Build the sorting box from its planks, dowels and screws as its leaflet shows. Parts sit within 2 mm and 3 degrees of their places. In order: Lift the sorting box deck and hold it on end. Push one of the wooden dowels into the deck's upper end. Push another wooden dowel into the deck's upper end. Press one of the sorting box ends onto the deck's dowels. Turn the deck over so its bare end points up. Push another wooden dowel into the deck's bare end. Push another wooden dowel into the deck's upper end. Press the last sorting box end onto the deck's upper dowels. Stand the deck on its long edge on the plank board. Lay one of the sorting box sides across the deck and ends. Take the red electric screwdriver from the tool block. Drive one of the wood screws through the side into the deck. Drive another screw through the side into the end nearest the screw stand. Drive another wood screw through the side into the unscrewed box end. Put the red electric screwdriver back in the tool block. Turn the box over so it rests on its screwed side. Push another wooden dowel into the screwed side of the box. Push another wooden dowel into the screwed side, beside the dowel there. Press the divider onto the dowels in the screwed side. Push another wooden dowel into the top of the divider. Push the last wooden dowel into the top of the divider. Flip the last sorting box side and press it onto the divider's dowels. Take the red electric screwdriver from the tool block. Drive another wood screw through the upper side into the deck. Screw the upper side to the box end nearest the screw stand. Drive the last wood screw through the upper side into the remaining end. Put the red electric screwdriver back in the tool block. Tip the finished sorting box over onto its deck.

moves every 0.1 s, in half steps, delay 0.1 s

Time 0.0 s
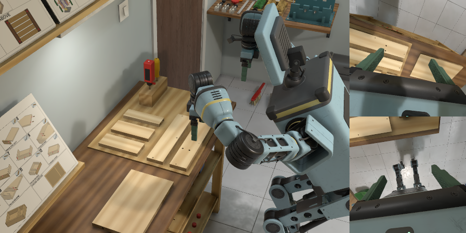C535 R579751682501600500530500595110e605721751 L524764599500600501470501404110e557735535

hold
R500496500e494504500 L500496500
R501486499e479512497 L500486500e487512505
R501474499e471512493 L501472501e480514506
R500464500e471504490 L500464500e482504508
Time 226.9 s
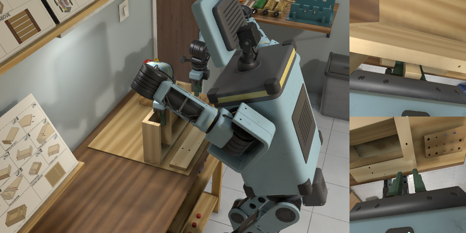C535 R527773677500600500538500592024e576709737 L491781636502600500539499592018e480691569

R495486485487518496500 L500500500501502499522
R492476476480530492500
R489470471474540490476 L500498500
R487466467473544488500 L500482497
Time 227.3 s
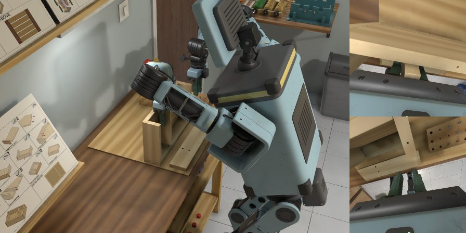C535 R526770674503600491551506586024e576709737 L491781636502600500539499592032e480691569

R487464467471544490500e508494500 L500458497
R486464465471544490500 L498430496
R485464467471544490500 L498410496500498500500
R485464467470544488500 L498410496500494497500
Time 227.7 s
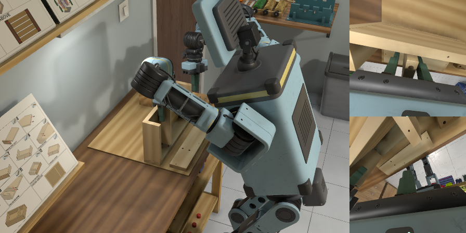C535 R523762667505595469577516562000e577708737 L490772636502600501540499592040e481687565

R483464468470544488500 L497422497501484493500
R480466468473542488500 L497452497506466484500
R479468467474542490500e507498501 L496478499509446476500e492500465
R475476463476538491500e504496501 L494494500512436470500
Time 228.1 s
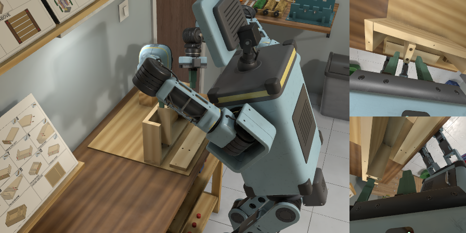C535 R520755660499586449594518530000e579709738 L490756635507600504527494596040e482682559

R472482463476536491500e496500499 L494496503512434470460
R466490463477532492500e489500498 L496498502511434467500
R463498463480530492500e480500495 L494498503511434467500
R459502459481528494500 L493496505512434470500
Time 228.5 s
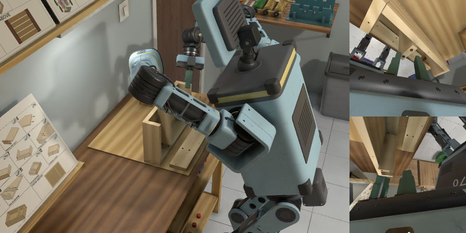C535 R514751652489576436599514500000e578708738 L489755635525595520476485596026e479684550

R456506459483526495500 L492496503512432470500
R455508461486526495500 L489494503512434470500
R456508462484526494500 L489494503512436470500
R457508461484524494500 L490498505512440473500
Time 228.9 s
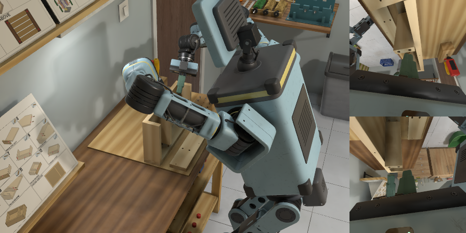C535 R504752643479569431597508479000e571708736 L487754636530585543430489571000e478685540

R460510463486522495500 L492504506509448476500
R469514471489516498500 L496512507505468486500
R481520479494510500500 L500520508503486494500
R490524488e483494489 L503524511
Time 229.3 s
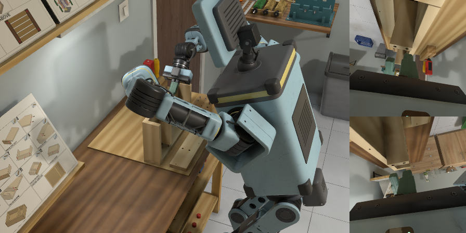C535 R496754635471563428593500463000e563708732 L485755637525577559408499540000e479684534

R494526489e483494492 L505526510
R497524492500500500500 L505522507
R497522494 L503518503
R499518499 L501524501
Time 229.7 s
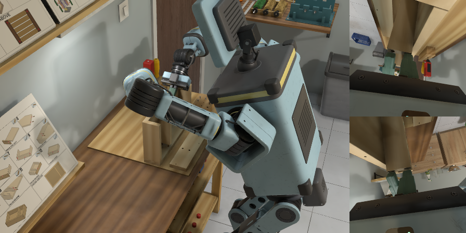C535 R495759633470562428592500462000e560708730 L486758639524576560408499538000e478686537

R499520501 L501530501
R499526501 L501534501
R499526501 L500536500
R499530501 L501540501
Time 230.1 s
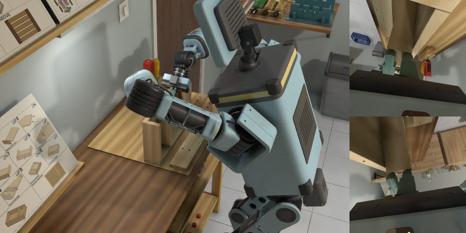C535 R494761632469561427592501461000e559709731 L486759639524576561408499538000e478686537

R497536503 L500544503
R497540503 L499548501
R497542503 L500550503
R499544504 L500552503
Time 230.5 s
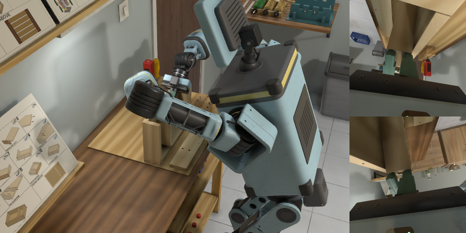C535 R495762632468560426592501461000e559710731 L486760639524575562408498538000e477687537

R499544504 L500552503
hold
R497542503
hold
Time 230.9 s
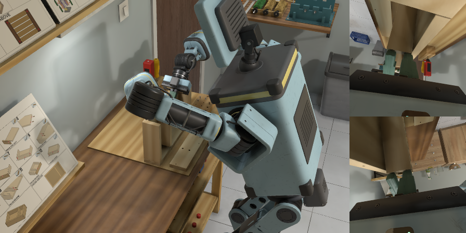C535 R494762632467559426592502461000e559711731 L486761639524574562408498538000e477688537

hold
hold
hold
R499540504
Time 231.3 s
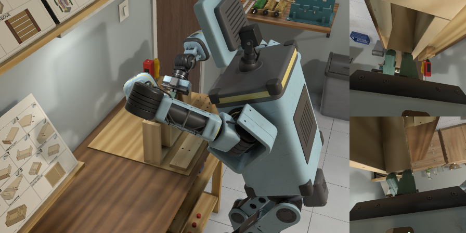C535 R494763632468559426592501461000e559712731 L486761639524575562407498538000e477688537

hold
R499542504
hold
hold
hold
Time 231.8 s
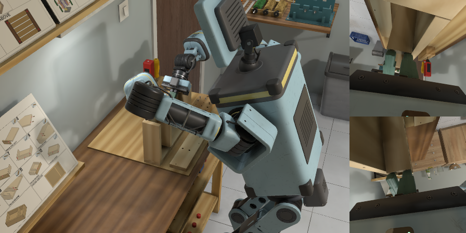C535 R494763632467559426592502461000e559712731 L486761639523575562407498538000e477688537

R500542503
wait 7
R500542503
hold
hold
hold
hold
L501544501
hold
hold
hold
hold
R499542501
hold
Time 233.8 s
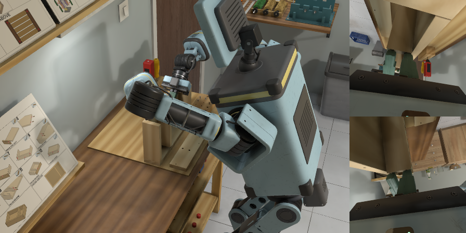C535 R494763632467559426592502461000e559712731 L486762640523575562407498538000e477688537

hold
L500544500
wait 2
R500544503
hold
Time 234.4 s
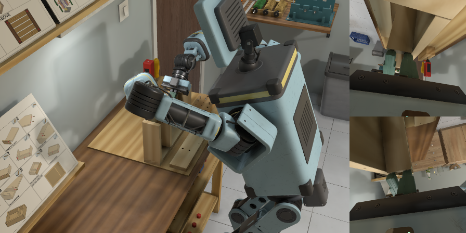C535 R494763632467559426592502461000e559712731 L486762640523575562407498538000e477688537

hold
L500546500
hold
R499546501 L500548500
L501550499491502497500
R500548500 L501552499
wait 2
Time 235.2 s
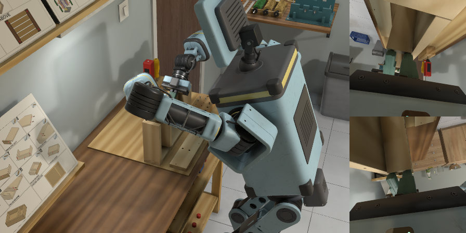C535 R494763632467558426592502461000e559712731 L486762640524574563408497538000e477689537

hold
hold
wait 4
R500548500508498491500
hold
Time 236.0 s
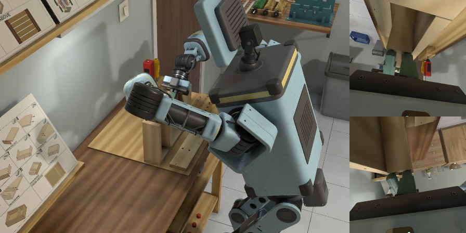C535 R494763632467558426592502461000e559712731 L486762640524574563408497538000e477689537

L501552499
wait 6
R501548501
L501552499
hold
hold
hold
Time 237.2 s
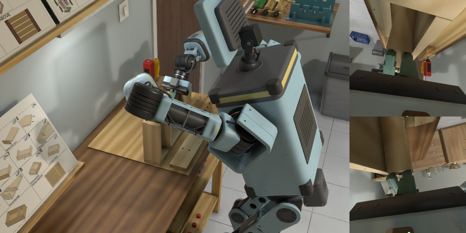C535 R494763632467558426592502461000e559712731 L486762640524574563408497538000e477689537

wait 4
L501552499
hold
R500548500
hold
hold
hold
L501554499
R500550500
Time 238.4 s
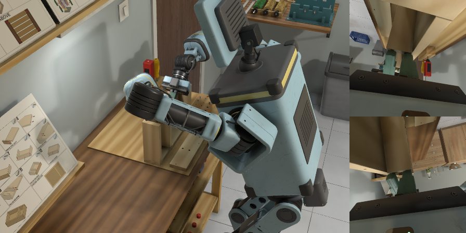C535 R494763632467558426592502461000e559712731 L486762640524574563408497538000e477689537

hold
hold
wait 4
R500552500
hold
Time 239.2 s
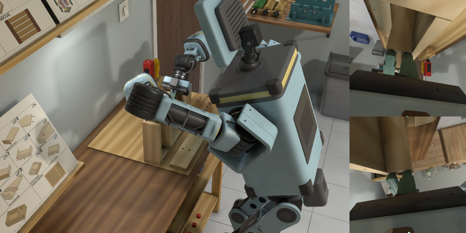C535 R494763632467558426592502461000e559712731 L486762640524574563408497538000e476689537

hold
hold
hold
hold
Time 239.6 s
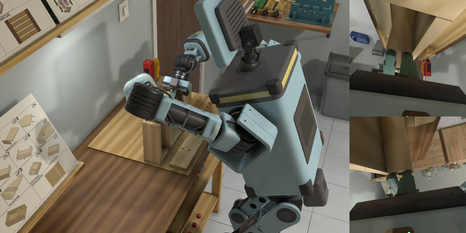C535 R494763632467558426592502461000e559712731 L486762640524574563408497538000e476689537

hold
hold
hold
hold
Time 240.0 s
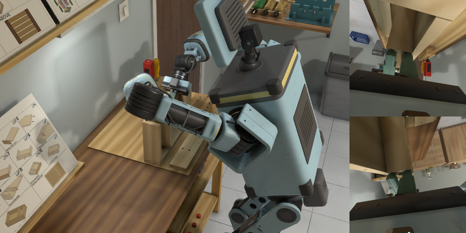C535 R494763632467558426592502460000e559713731 L486762640524574563408497538000e476689537

L501554499
hold
hold
hold
L500554497
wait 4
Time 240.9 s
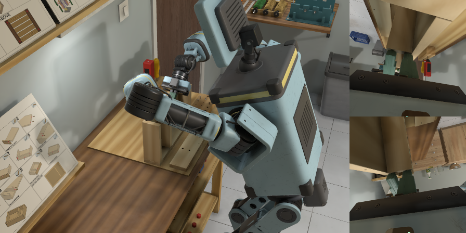C535 R494764632467558426592502460000e559712731 L486762640524574563408497538000e476689537

hold
hold
hold
hold
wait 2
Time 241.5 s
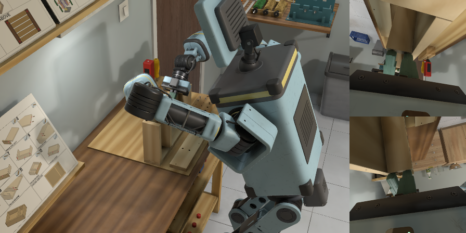C535 R494764633467558426592502460000e559712731 L486762640524574563408497538000e476689537

R503552500
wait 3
R501552499
R501552499
hold
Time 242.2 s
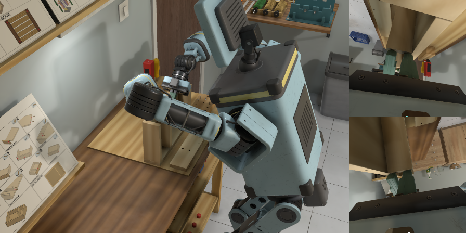C535 R494764633467558426592502460000e560713732 L486762640524574563407497538000e476689537

hold
hold
hold
hold
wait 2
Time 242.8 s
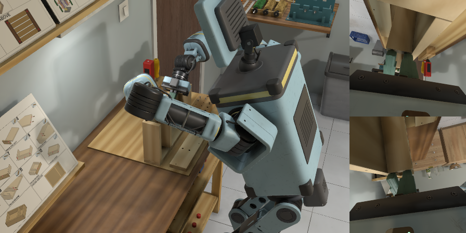C535 R494764633467558426592502460000e559713731 L486762640524574563408497538000e476689537

R501554499
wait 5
L500552497
hold
hold
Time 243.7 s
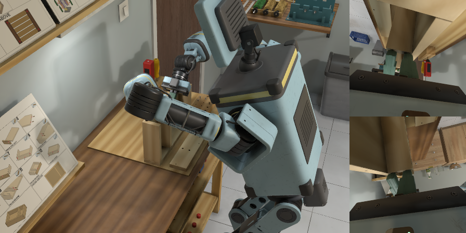C535 R494764633467558425592502460000e559713731 L486763640524574563408497538000e476689537

hold
hold
R503554500
L503554497
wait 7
L500552497
hold
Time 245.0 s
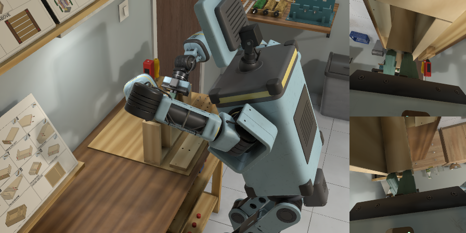C535 R494764632467558425592502460000e559713732 L486763640524574563407497538000e476689537

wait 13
R503552500 L503552497
hold
L501554496
hold
hold
hold
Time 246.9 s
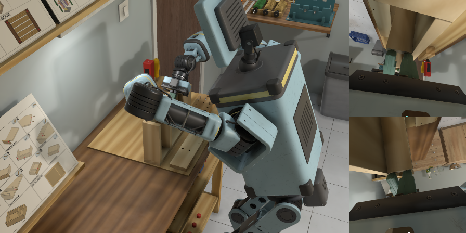C535 R494764633467558426592502460000e559713731 L486763640523574563407497538000e476689537

hold
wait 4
L503554497
hold
hold
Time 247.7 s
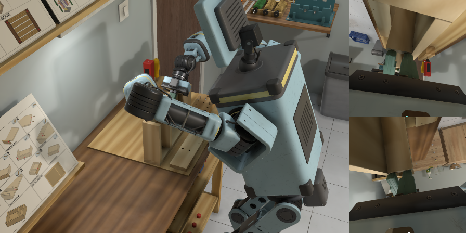C535 R494764633467558426592502460000e559713731 L486763640523574563407497538000e476689537

hold
hold
hold
hold
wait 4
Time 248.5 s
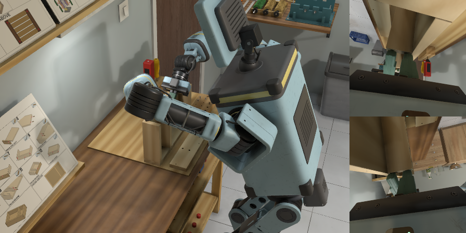C535 R494764633466558426592502460000e559713731 L486763640523574563407497538000e476689537

hold
hold
R503554497
hold
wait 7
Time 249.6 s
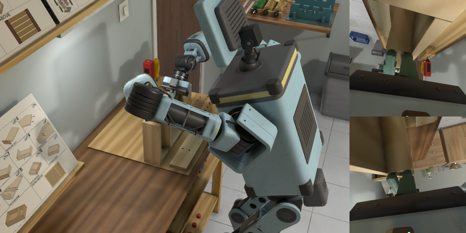C535 R494764633466558426592502460000e559713731 L486763640523574563407497538000e476689537

R506540500 L503542494
R506522503 L501526493
R509498508510494493500 L500502489
R515474516514490497500 L498476482494502497500
R527462536520478505500 L496456466507500495500
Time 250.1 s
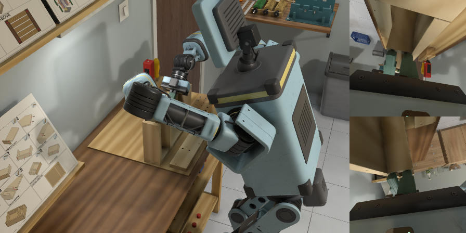C535 R494764633469560426592500462000e560712731 L486763639525575561408499538000e477688537

R541470549524464509524e536492514 L495454444518500492540
R549484565530452512500 L490466423526500489540
R551490572534446513500 L487470414531500488540
R552494576536444511500 L487474411532500486540
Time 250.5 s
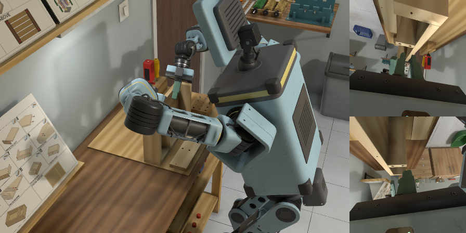C535 R502756644482571432598512486000e568710735 L485752628528566570408499538021e478693517

R555492579536442514500 L488470413535500486540
R555492579536442514500e531488507 L490472414535500486540
R553496582536444511500e534484507 L490474420533502485540
R551502586536444511500e537488507 L491474424535502483527
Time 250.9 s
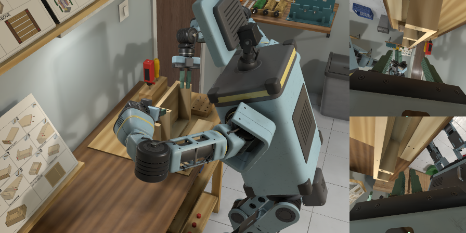C535 R512754658496584446595520525015e575709737 L482746611532546582407498538071e487712490

R549510589537444513500 L490474428535502483500
R546518594537444513500 L490474431535502483500
R543528595536448511500 L490474434532502483500
R540544592532454510500 L492480447526500486500
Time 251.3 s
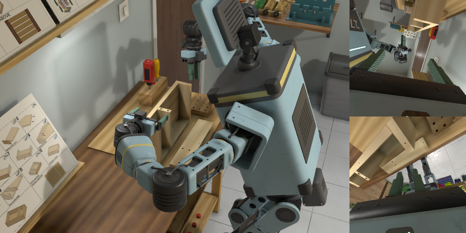C535 R524755679504596474570516570024e584708739 L480739593537516591408499538105e499723477

R539556588529460507500e560530512 L494486462519500491500
R537570578523468505500e560534509 L496494480
R536580567517476505500e563538506 L497500494503502497500
R536590552510486504500
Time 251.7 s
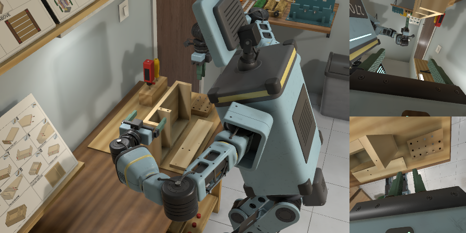C535 R532766697502600495545504589024e597714741 L479735584538500593407499538105e505726472

R534594543506494503500 L501502501
R534600537503498500500
R534598531
R528580526
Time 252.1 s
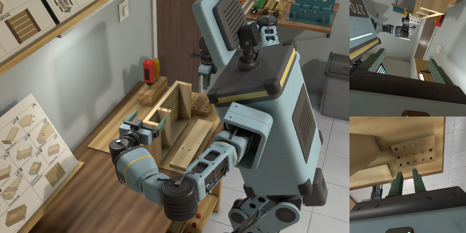C535 R539785707500600500539500592024e609723741 L479735584539500592408500539105e504726473

R521558519
R510530510
hold
R500502500
